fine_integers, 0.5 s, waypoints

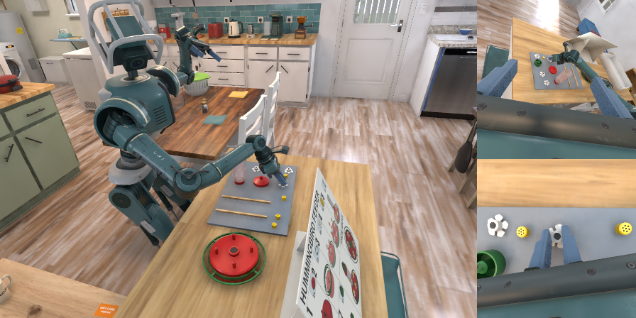R 616 -137 30, 52 3 -85, 7 -100 0, 16. L 293 244 439, 71 -59 -38, -49 -80 34, 110. Base. Camera 542 -1076 718, -9 84 -53, 100 8 -4
61579,-13661,2981,-30081,-993,-8411,1650,29323,24398,43934,21970,-3525,12731,11000,0,0,0

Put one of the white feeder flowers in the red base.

58986,-20532,7133,-30272,67,-8513,0,29322,24398,43933,21970,-3525,12731,11000,0,4,2
